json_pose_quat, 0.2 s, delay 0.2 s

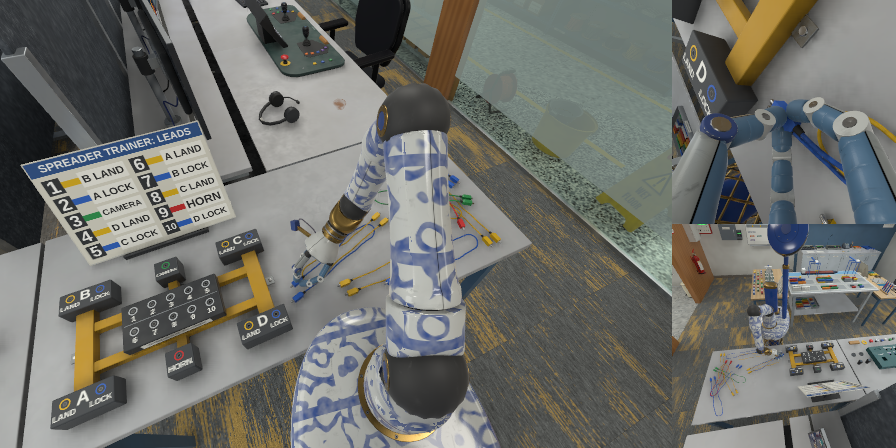R 374 148 846, -28 65 -70, 29 -64 -71, 5, tips 0 -6 145, 12 4 146, -12 5 146. Base. Camera 11 134 1583, 56 -13 -81, -23 -97 0
{"arm": {"position": [0.374, 0.148, 0.846], "rotation": [0.376, -0.904, -0.190, 0.077], "gripper": 0.005, "thumb": [0.000, -0.006, 0.145], "index": [0.012, 0.004, 0.146], "middle": [-0.012, 0.005, 0.146]}, "base": [0.000, 0.000, 0.000]}

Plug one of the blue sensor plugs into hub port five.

{"arm": {"position": [0.374, 0.148, 0.865], "rotation": [0.378, -0.903, -0.190, 0.078], "gripper": 0.000, "thumb": [0.000, 0.002, 0.141], "index": [-0.004, -0.003, 0.137], "middle": [0.004, -0.002, 0.137]}}
